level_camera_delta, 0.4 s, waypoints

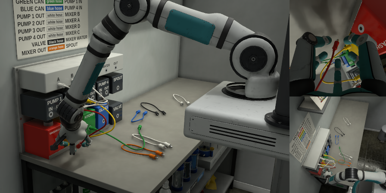R -256 561 1219, -9 74 66, -2 -67 75, 56, tips 0 -36 146, 34 -11 147, 21 29 147, -21 29 147, -34 -11 147. Base. Camera 641, 1 29 96, 100 -3 0

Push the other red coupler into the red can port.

R497506507497499497499t500500501i500500500m500500500r501499500l500499501 B500500500
